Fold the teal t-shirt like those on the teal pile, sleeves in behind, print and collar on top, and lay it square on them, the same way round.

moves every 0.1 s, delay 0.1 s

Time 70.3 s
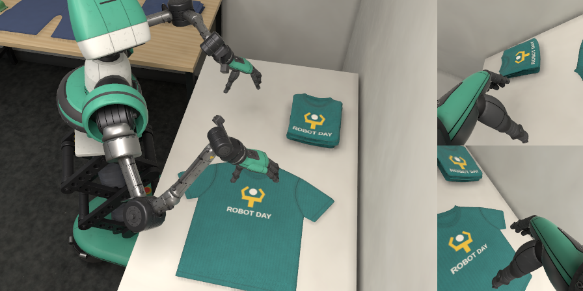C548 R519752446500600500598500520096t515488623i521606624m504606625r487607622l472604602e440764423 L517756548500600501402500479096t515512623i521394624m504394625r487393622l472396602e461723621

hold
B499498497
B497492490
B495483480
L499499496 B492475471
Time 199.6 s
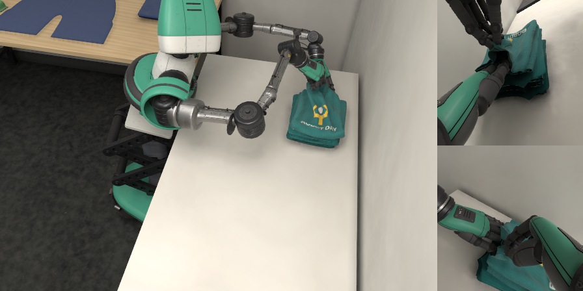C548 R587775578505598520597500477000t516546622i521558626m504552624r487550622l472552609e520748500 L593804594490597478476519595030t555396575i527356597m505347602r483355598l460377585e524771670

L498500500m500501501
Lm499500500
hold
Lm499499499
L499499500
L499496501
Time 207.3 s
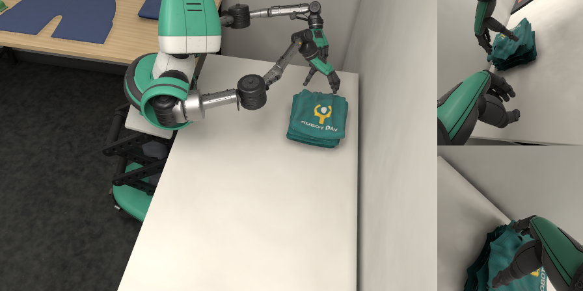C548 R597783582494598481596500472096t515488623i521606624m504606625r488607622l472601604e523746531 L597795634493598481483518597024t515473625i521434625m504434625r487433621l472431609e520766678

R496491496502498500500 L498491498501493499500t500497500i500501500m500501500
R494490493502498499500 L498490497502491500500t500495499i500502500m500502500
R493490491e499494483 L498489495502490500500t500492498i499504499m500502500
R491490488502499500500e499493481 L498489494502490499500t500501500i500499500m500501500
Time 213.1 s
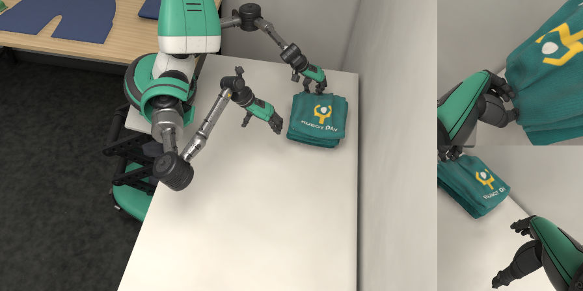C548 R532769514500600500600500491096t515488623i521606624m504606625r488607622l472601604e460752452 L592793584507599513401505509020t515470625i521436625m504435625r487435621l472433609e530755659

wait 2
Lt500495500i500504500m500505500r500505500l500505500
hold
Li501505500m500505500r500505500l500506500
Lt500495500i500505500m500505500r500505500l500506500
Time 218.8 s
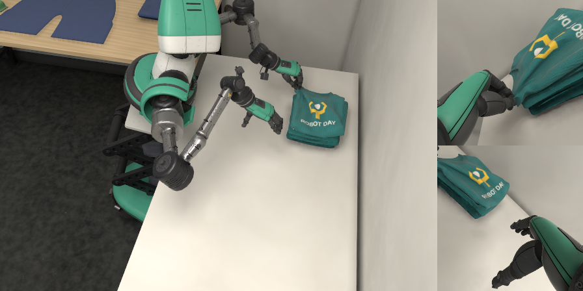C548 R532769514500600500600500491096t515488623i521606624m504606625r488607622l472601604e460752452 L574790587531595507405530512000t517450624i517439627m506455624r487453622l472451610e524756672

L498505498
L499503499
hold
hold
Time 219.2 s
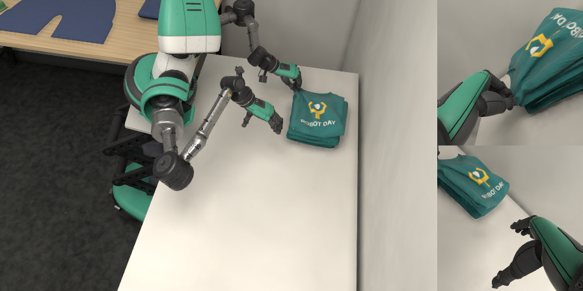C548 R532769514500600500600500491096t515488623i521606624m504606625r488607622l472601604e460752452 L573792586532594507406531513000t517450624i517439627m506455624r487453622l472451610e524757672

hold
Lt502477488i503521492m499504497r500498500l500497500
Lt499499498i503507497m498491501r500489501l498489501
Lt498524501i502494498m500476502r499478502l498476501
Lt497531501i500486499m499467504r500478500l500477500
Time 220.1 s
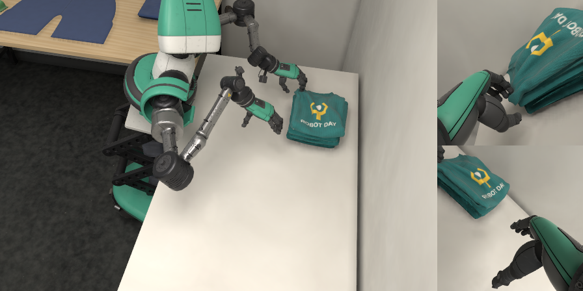C548 R532769514500600500600500491096t515488623i521606624m504606625r488607622l472601604e460752452 L573792586532595507406531513044t515482624i521423625m504424625r487425621l472422610e524757672

Lt500501500m500499500
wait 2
L499499500
L498499501
L498498501
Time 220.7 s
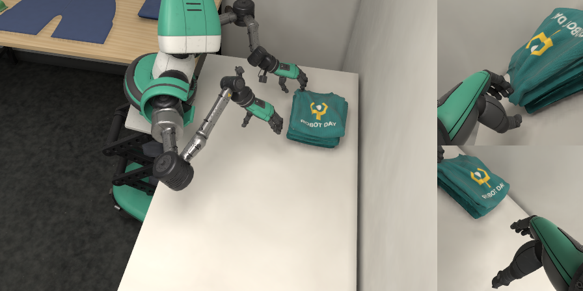C548 R532769514500600500600500491096t515488623i521606624m504606625r488607622l472601604e460752452 L573792586532595507406531513045t515483624i521423626m504423625r488423622l472421609e524757672

L498497502
L498496504
L499495505
L499494506499501501500
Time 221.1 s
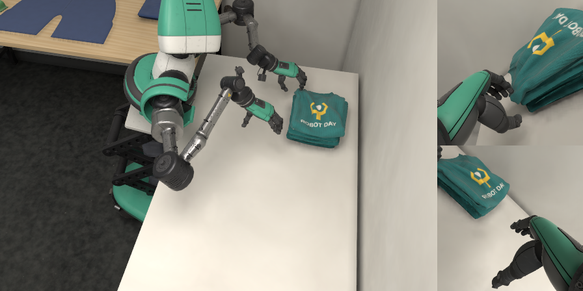C548 R532769514500600500600500491096t515488623i521606624m504606625r488607622l472601604e460752452 L572791588532595507406531513045t515483624i521423626m504423625r488423622l472421609e523757673

L499493507499502502500
L499491509499502502500e492493511
L499489512498503502500
L499488514498503502500
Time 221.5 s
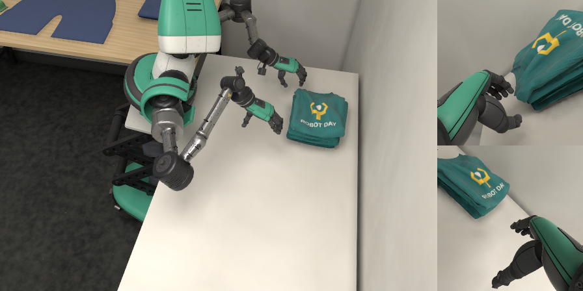C548 R532769514500600500600500491096t515488623i521606624m504606625r488607622l472601604e460752452 L572788591530595504405529515045t515483624i521423626m504423625r488423622l472421609e521756677

L498486516499503502500
L497485518499504502500
L497486519498504502500
L496486518498503502500
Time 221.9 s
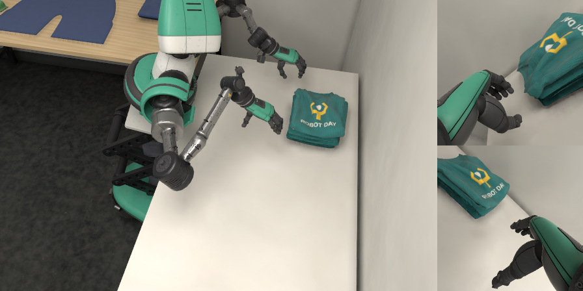C548 R532769514500600500600500491096t515488623i521606624m504606625r488607622l472601604e460752452 L571782598527596501405526519045t515483624i521423626m504423625r488423622l472421609e515754684

L496487516499502502500
L497489514499502502500
L498492510
hold
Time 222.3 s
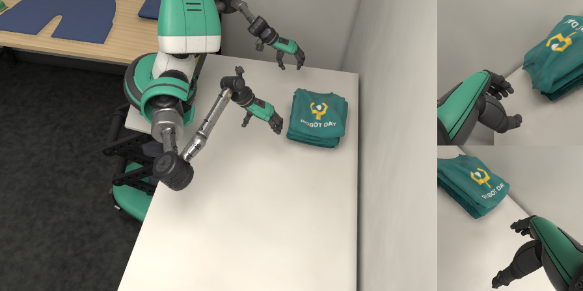C548 R532769514500600500600500491096t515488623i521606624m504606625r488607622l472601604e460752452 L570777605524597498405524522045t515483624i521423626m504423625r488423622l472421609e508753691

L500499501
hold
hold
L502498494500501501500t500494500i500507499m500505500r500506500l500506500
L504497487500501502500t500489500i500512499m500511500r500511500l500512500
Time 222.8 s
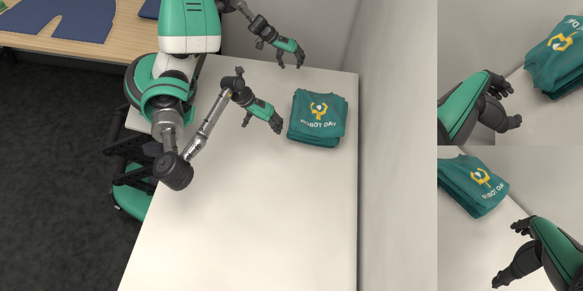C548 R532769514500600500600500491096t515488623i521606624m504606625r488607622l472601604e460752452 L570777605524597498405524522045t515483624i521423626m504423625r488423622l472421609e508753691

L506496481500501503500t500488500i500513500m500512500r500512500l500512500
L506496477499501503500t500490500i500511500m500512500r500513500l500512500e518493483
L506496473499502503500t500490500i500505500r500506500l500505500
L507497470500502503500t500497500i500505500m500505500r500506500l500505500
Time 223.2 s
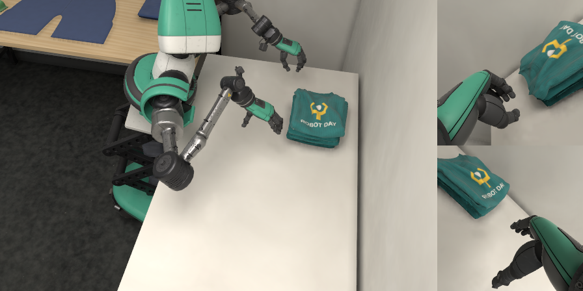C548 R532769514500600500600500491096t515488623i521606624m504606625r488607622l472601604e460752452 L572775598520598497405520523020t515471624i521437625m504436625r487436622l472434609e514751686

L507498467500502504500t500497500m500504500l501503500
L507499465499502504500i500501500m500501500
L506500464499502503500t501489497i500505498m500503499
L505501464499502504500t500499500i500501500m500501500e517495470
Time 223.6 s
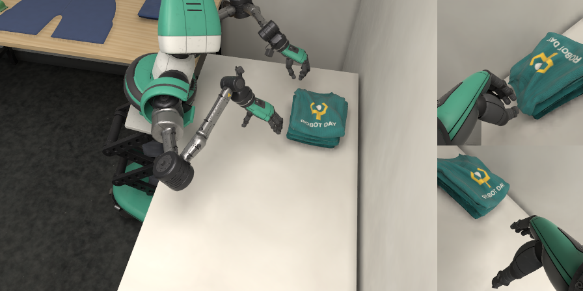C548 R532769514500600500600500491096t515488623i521606624m504606625r488607622l472601604e460752452 L574774584514599496405515526010t515466624i521442625m504442625r488442622l473439609e523750673

L504503465499502504500t500494498i500504499m500502499e515495469
L504504466499502504500t499503501i500499501m500499500e513498471
L504506469499502504500t500498500i500501500m500501500e511501473
L503508472499502503500t501494498i500503499m500502499e509503475
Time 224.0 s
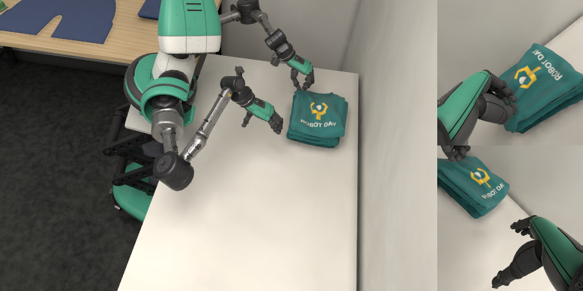C548 R532769514500600500600500491096t515488623i521606624m504606625r488607622l472601604e460752452 L576776568508600495405509529002t515461623i521445625m504443625r488442622l473440609e529748660

L502509477499502503500t500502501i500499500m500500501e506503481
L502511481499502503500m500499501
L501512485499501503500
L501511489499501503500
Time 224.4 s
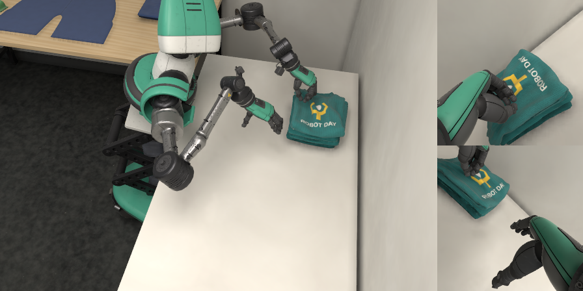C548 R532769514500600500600500491096t515488623i521606624m504606625r488607622l472601604e460752452 L577781557501600494405503532004t515462624i521443625m504443626r488442622l473440609e532750649

L501510493499501502500
L500511496499501502500
L499513498
L500514500
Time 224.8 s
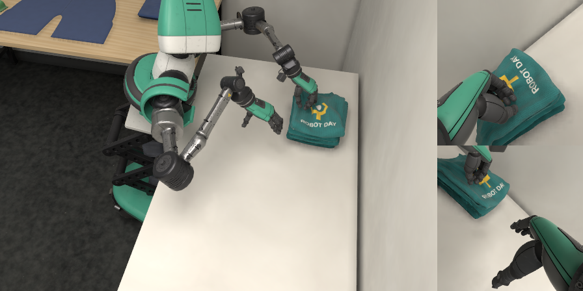C548 R532769514500600500600500491096t515488623i521606624m504606625r488607622l472601604e460752452 L577785554498600493406500533005t515463624i521443625m504443626r488442622l473440609e533752648

L500514500
L499512500
L499508500
L499505501
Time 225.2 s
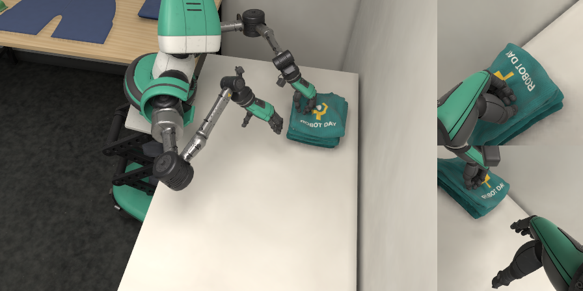C548 R532769514500600500600500491096t515488623i521606624m504606625r488607622l472601604e460752452 L576791554498600493406500533005t515463624i521443625m504443626r488442622l473440609e533755648

L497503500
L495502500m500499500
L493502499t500501500
L492502499
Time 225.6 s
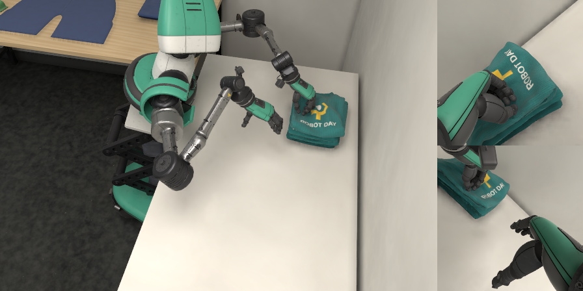C548 R532769514500600500600500491096t515488623i521606624m504606625r488607622l472601604e460752452 L575792554498600493406501533005t515462624i521443625m504442625r488442622l473440609e533755649

L492502499r500500499
L493502499t500503501i501500501
hold
Lm500501500
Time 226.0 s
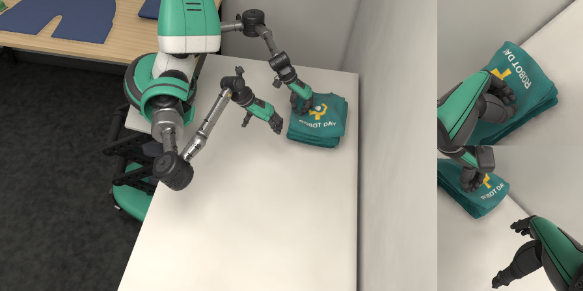C548 R532769514500600500600500491096t515488623i521606624m504606625r488607622l472601604e460752452 L573792554498600493406501533006t515463624i521442626m504442625r488442621l473440609e533755649

hold
Lt501503501
Li500500499
Lr500500501
Lm501501499
Li499500500
Lm500501500
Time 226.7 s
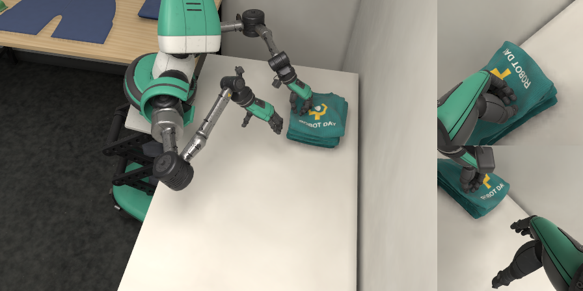C548 R532769514500600500600500491096t515488623i521606624m504606625r488607622l472601604e460752452 L573792554498600493406501533006t515463624i522443625m504443625r487442622l473440609e533755649

Lt500503501
Lr500500499
hold
L499500500t500503500e500496500
L499493499
L501485499500501500500
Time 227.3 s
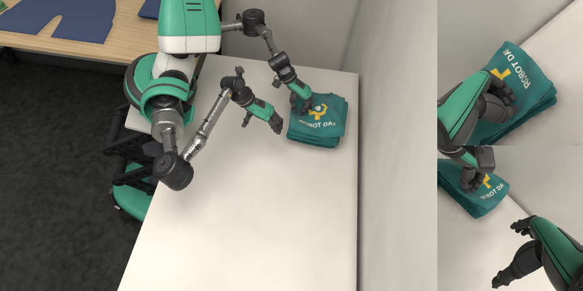C548 R532769514500600500600500491096t515488623i521606624m504606625r488607622l472601604e460752452 L573791554498600493406500533007t515465624i521443625m504443625r487442621l473440609e533754649

L505480498500502500500r500500501
L509480498500502500500t500499500
L513482497500502500500t500498500m500499500
L517483496500502499500
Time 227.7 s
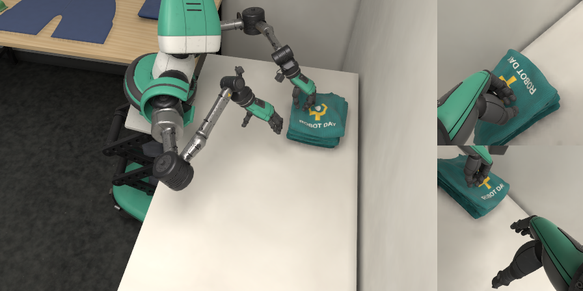C548 R532769514500600500600500491096t515488623i521606624m504606625r488607622l472601604e460752452 L576784553498600493406500535008t515466625i521443625m504443625r487442622l473440609e533752647

L520486495500502499500
L523488495500502499500t500499500
L526491493499502499500
L528494492499502499500e501495483
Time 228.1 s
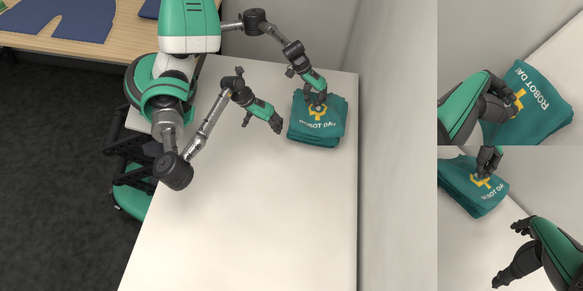C548 R532769514500600500600500491096t515488623i521606624m504606625r488607622l472601604e460752452 L585778550498600494408501538007t515464625i521443625m504442625r487442622l473440609e533750642

L528498493500502499500
L527500493500502499500
L525504493499502499500
L524506494499502499500
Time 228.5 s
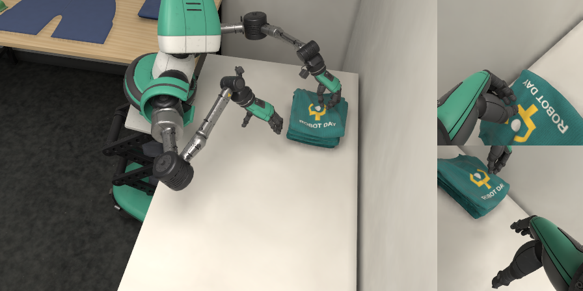C548 R532769514500600500600500491096t515488623i521606624m504606625r488607622l472601604e460752452 L597777547498600493409501542006t515464625i521443625m504442625r487442622l473440609e534749634

L521508494500502499500
L516510495500502499500
L512513496
L509514497499501499500
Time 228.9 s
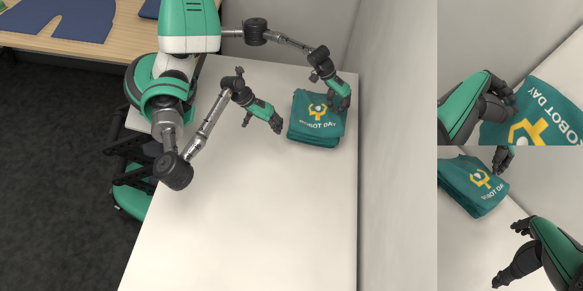C548 R532769514500600500600500491096t515488623i521606624m504606625r488607622l472601604e460752452 L605781544498600493410501544006t515464625i521443625m504442625r487442622l473440609e533750626

L505514498
L503514499500501499500
L501515499
L500514500
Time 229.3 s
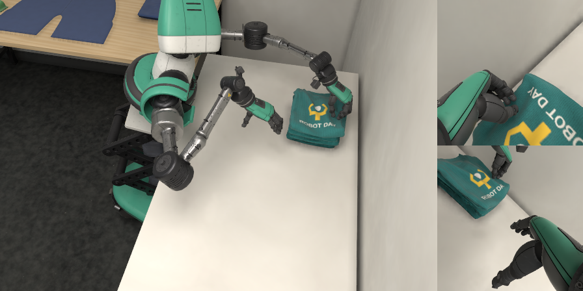C548 R532769514500600500600500491096t515488623i521606624m504606625r488607622l472601604e460752452 L607788543499600493411502546006t515464625i521443625m504442625r487442622l473440609e533754624

L499511500
L500508500
L501504500
L502503500
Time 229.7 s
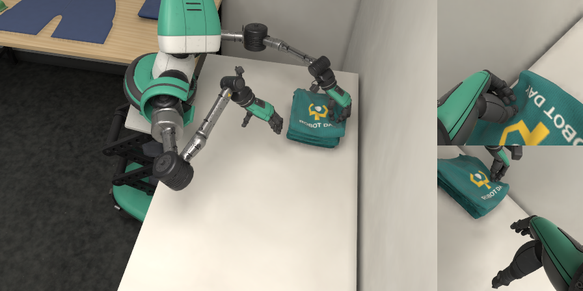C548 R532769514500600500600500491096t515488623i521606624m504606625r488607622l472601604e460752452 L607792543499600493411503546006t515464625i521443625m504443625r487442622l473440609e534756625

L504503500i501500500
L506502499
L506502499m500499501
L506502499m500498502
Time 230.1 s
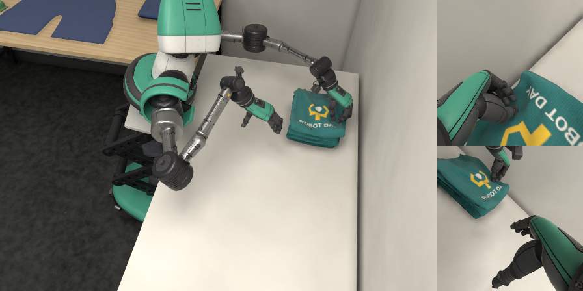C548 R531769514500600500600500491096t515488623i521606624m504606625r488607622l472601604e460752452 L608792543499600493411502546005t515464625i521444625m504444624r488442622l473440609e533756623

L506502499t499499499i500498501
L505502499
Lm500497502
hold
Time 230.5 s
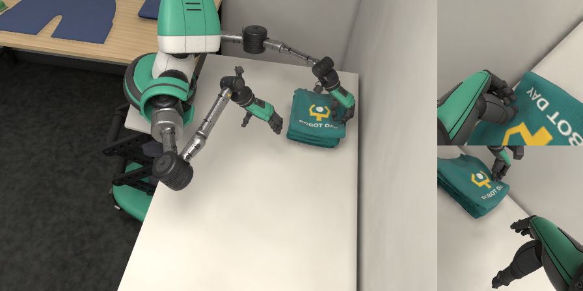C548 R531769514500600500600500491096t515488623i521606624m504606625r488607622l472601604e460752452 L610792543499600493411502546006t515465624i521443626m504444625r488442622l473440609e533756620

Lm499497501
Lt500498500
Lm499496501
Li499498500
hold
Lm500497501
Li500499500
hold
Lm501499501
hold
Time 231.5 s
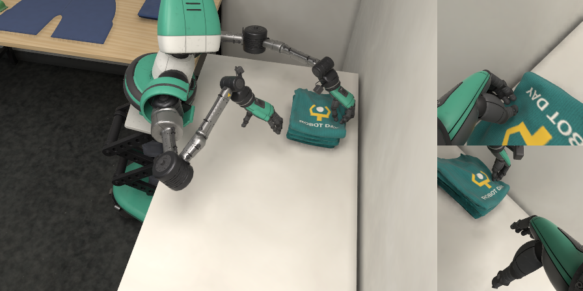C548 R532769514500600500600500491096t515488623i521606624m504606625r488607622l472601604e460752452 L610792542499600493411503546007t515464624i520442625m504442626r488442622l473440609e533756620

L501500500t500503499i501495500m501494500r500496500l500496500
L501495500t500510499i501488500m500487500r500492499l500492500
L500490500t500518499i501481500m500482500r500491499l499486500
L499487501500500499500t500524499i500479499m500483499r500488500l499485500
L498485502t500520500i500484500m500485499r500484501l500482500e500490504
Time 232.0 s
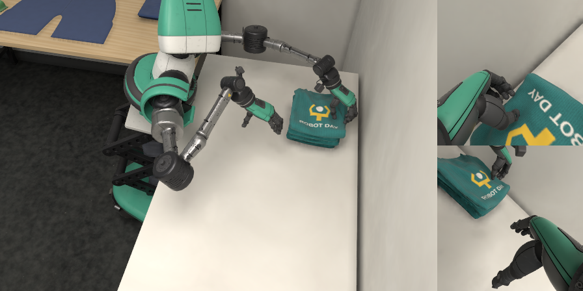C548 R532769514500600500600500491096t515488623i521606624m504606625r488607622l472601604e460752452 L610788543500600493411503546042t515481623i522423625m505424625r487432621l472426609e533754620

L497484504500499499500t500516501i500487500m500486500r500480501l501486500
L496484504t500514501i500487501m499485500r500483501l501487498
L495485505500499500500t500514501i500485500m500484500r500481500l501488496
L494484507t500514499i500484499m500484500r500481499l500488495
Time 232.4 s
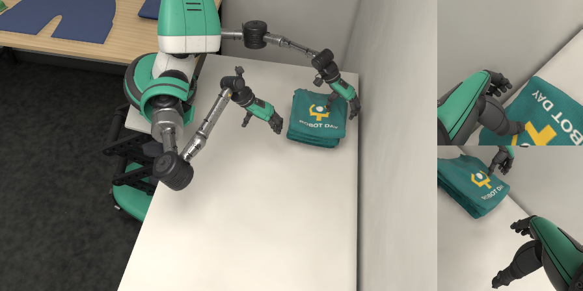C548 R532769514500600500600500491096t515488623i521606624m504606625r488607622l472601604e460752452 L609783544501600493411504545077t515499624i521407626m504407625r487411623l473409608e533751622

L493485509501499499500t500511498m500489500l499489495
L491486511r500492499l499493496
L489487513
L488487515500499500500t500501500r500499500
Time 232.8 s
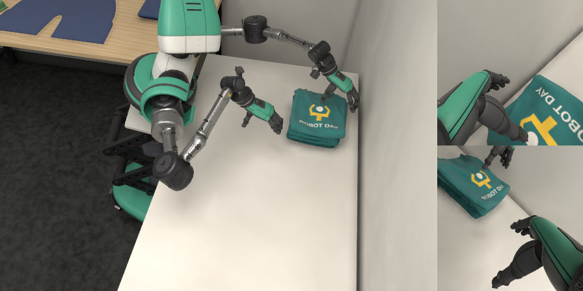C548 R532769514500600500600500491096t515488623i521606624m504606625r488607622l472601604e460752452 L606776548502600494410505544096t515512623i522394624m504394625r487394622l472398603e533749628

L486489518
L484490520501499499500
L483491522
L481492523500499500500e495495531
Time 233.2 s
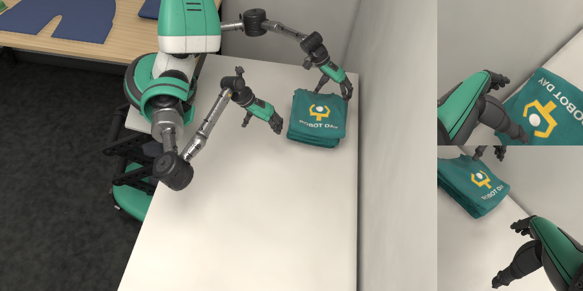C548 R532769514500600500600500491096t515488623i521606624m504606625r488607622l472601604e460752452 L600772556504600494410506542096t515512623i522394624m504394625r487393622l473399604e534748639

L479494526500499500500e494496532
L478494528501499500500
L477495529501499500500
L475497530501499500500
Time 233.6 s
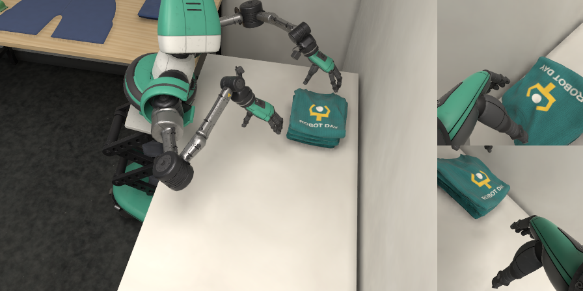C548 R532769514500600500600500491096t515488623i521606624m504606625r488607622l472601604e460752452 L592769568505600494409507541096t515512623i522394624m504394625r487393622l473399604e531747653

L474498531501499500500
L474499532
L474499532501499500500
L474500532
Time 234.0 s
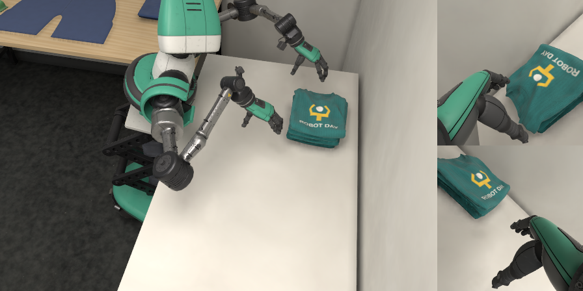C548 R532769514500600500600500491096t515488623i521606624m504606625r488607622l472601604e460752452 L581768581506600495408508539096t515512623i522394624m504394625r487393622l473399604e526748667

L474501530e478499531
L474501529500499500500e477500529
L475501528
L476501527501499500500
